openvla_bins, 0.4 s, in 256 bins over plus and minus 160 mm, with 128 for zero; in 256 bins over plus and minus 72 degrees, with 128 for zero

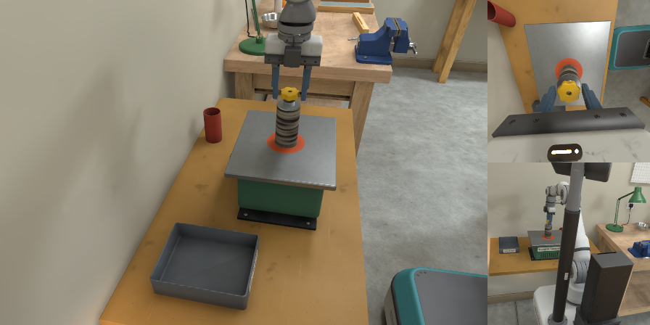R 100 -152 758, 1 79 62, 99 9 -12, 50. Camera 632, -1 -78 -62

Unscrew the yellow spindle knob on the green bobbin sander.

128 128 128 129 200 185 116
